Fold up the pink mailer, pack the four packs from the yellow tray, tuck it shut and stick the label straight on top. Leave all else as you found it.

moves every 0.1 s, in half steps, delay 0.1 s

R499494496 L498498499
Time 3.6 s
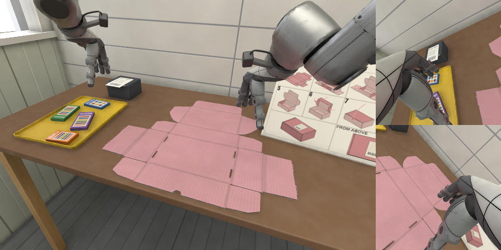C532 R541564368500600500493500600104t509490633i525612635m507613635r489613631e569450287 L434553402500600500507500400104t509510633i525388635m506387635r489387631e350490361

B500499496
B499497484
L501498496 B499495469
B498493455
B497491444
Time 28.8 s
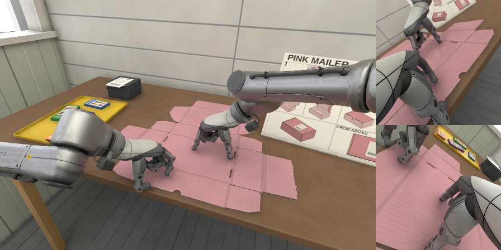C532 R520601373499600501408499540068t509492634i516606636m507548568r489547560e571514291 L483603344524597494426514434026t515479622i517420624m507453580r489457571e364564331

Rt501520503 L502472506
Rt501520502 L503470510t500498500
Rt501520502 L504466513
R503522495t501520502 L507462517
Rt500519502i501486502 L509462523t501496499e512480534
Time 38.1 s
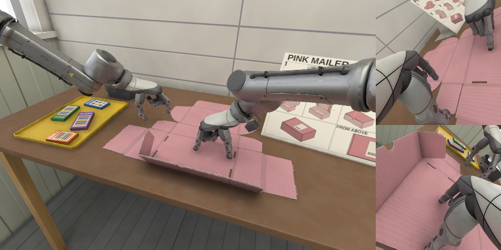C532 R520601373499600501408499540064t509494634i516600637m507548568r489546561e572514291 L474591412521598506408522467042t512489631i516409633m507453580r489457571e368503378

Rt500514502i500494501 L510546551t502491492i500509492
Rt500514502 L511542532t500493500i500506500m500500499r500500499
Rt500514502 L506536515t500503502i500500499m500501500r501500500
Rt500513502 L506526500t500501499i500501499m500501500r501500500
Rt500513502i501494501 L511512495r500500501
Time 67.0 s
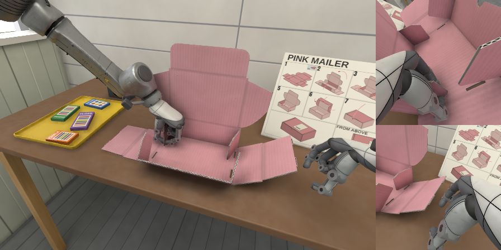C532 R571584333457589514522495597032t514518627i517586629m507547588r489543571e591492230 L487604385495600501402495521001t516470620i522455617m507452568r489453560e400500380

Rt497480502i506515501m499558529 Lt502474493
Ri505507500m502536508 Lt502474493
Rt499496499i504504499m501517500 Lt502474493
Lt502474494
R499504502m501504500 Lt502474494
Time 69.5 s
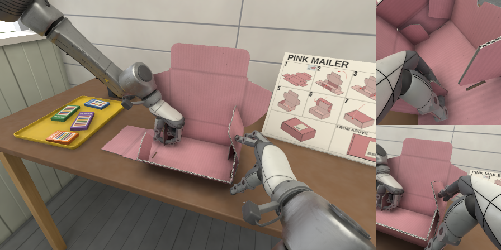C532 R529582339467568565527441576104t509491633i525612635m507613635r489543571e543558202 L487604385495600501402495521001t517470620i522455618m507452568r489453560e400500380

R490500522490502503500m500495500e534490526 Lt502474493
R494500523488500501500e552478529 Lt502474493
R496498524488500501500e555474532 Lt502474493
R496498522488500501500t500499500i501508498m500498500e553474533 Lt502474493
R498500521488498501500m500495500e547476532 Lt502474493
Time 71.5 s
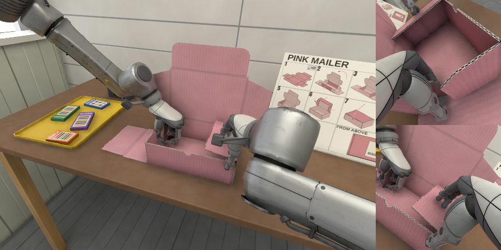C532 R526582352486595528510473596073t511507635i525602637m506590634r489544563e579531241 L487604385495600501402495521000t517470619i522455617m507452568r489453560e400500380

R504494507451480481500t499505499i500498499m501496500r500501498 Lt502475494
R504496505456476484500t499504500i500497500m500494501r500501499 Lt502475494
R508498506472466489500t499504500i500495500m500496501r500501500 Lt502475494
R513502509488454495500t500505499i500494500m500497500 Lt502475494
R512504507496458499500t500507499i500493500m500498500 Lt502475494
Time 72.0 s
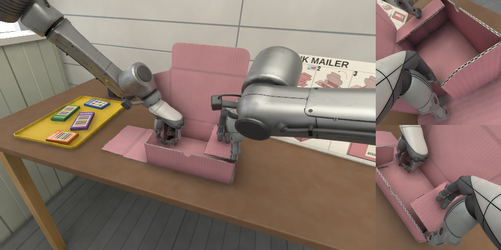C532 R527580352500600494491506599064t512513635i525600636m507587634r489546560e585509263 L487604385496600501402496521000t517470619i522455617m507452568r489453560e400500380

Rt499496500i501493500m500505501r500499502 Lt502475494
R503502503i501493499m500507501r500498507 Lt502475494
R502504501498500501500t499493500i500493499r500498507 Lt502475494
Rm500506501r500499506 Lt502475494
Ri500499500r500499505 Lt502475494
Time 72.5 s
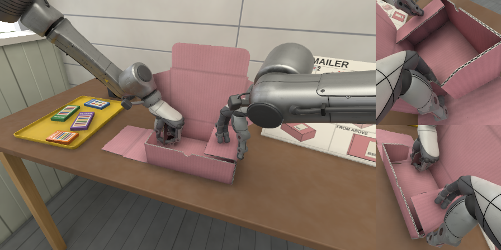C532 R529580353503600492469509595061t512512634i526590635m507588634r489544567e587503265 L487604385496600501402496521000t517470619i522455617m507452568r489453560e400500380

R501502502500500500500i500501501m500506502 L501502502500500500500t502475494
Ri500502501 Lt502475494
Rm501507502 Lt502476492i503515488
Ri500501500 Lt502475492i503514489
Lt502476492
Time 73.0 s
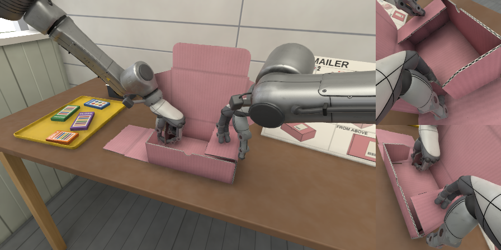C532 R530580353503600492468509594062t512511634i526590636m507589635r489543572e587503264 L488604386495600500402495521000t517468621i522455619m507452568r489453560e400498381

Rm500506501 Lt502476492
Rm500506501 Lt502476492r500501500
R498504501498496501500 L496510495t502479493i503512490
R501502502498482501500 L491524492499500498500t501483495i502509493
R505502505498466499500 L488534489501500496500t501485497i501507496
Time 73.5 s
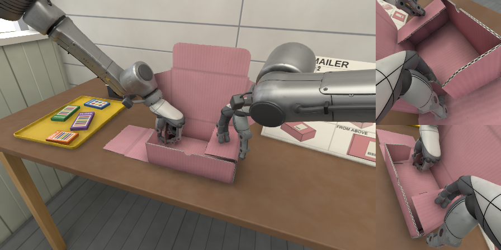C532 R530580353503600491466509593064t512511634i526591636m506591635r489543572e587502265 L488604386495600501402495521000t517468621i522454619m507452568r489453560e400499381

R509504508498456499500 L488534487t501488499i501505498
R510506512498452501500t500502500i500498500m501500500 Lt501489500i501504499
R510506514501450504500t500503500i500499500m500499500r500500499 Lt500490500i500503499
R510506512504450507500t500508500i500497500m500496500r500501498 Lt500491500
R508508512505452511500t501512499i500495499m500495499r500500497 Lt500492501i500502499
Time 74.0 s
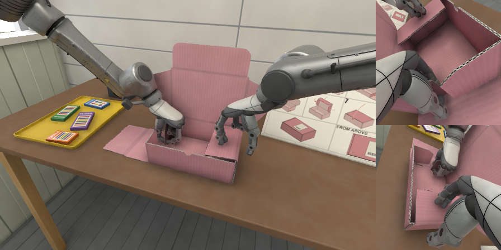C532 R533580355505600494429508570060t512513634i526590636m507590635r489543571e587491272 L487604386496600502402495522000t517468619i522454619m507452568r489453560e400499380

R506512513508454512500t500508499m500496500r500500497 Lt500492501
R501512512508458514500t500509499i500494500m500495500r500500497 Lt500492501i499502499
R500512508509464516500t500508499i499494500m500495500r500500497 Lt500493501
R498514507507470519500t499495501i500499501m500501502r500500504 Lt500493501
R498514507505478517500 Lt500493501
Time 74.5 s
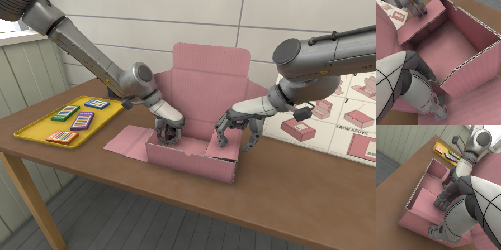C532 R533582358494600503409493540040t515526633i525582635m507581634r489544567e585493276 L487605386495600502402495522000t517468619i521453619m507452568r489452560e400499380

R497510505503488510500i501503500m500504502 Lt500493501
Ri500501500m500503502 Lt500493501
Lt500493501
Rm500502501
R500504500499502496500t501504500i500497500m500497500
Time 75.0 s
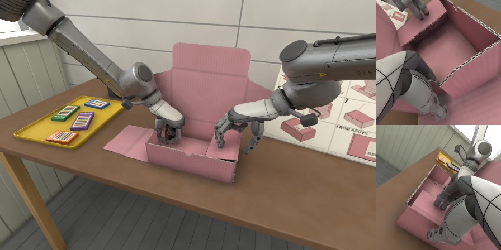C532 R533584358485599505406484530050t513518634i526584636m507584636r489544572e584499276 L487605386495600502402495522000t517468619i521453619m507452568r489452560e400499380

R499512498496502487500t500502500i500499500m500498500
R499518498491500477500t501512498i500494499m500493498r500500498
R499518498491500476500t502524494i499488498m500486496r500500497
R501518498493500475500t502521495i499490498m500488497r500500497
R503516497494500481500t500508498r500500497e492484523
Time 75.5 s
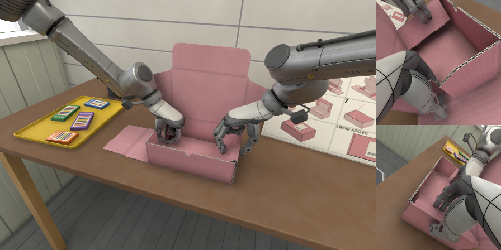C532 R534588358500600500405500531028t516532632i525576635m507578634r489544569e583496280 L487605386495600502402495522000t517468619i521453619m507452568r489452560e400499380

R501514498496500487500t499506499i500495499m500494499r500500497e492490521 L490532488
R502512499497500490500t499506499i500494499m500495499r500500497
R502512499497500490500t499508499i500494500m500495500r500501498
R502512499498500492500t499509498i500494500m500495500r500501498
R502510499498500494500t499510497i500494499m500495499r500501498
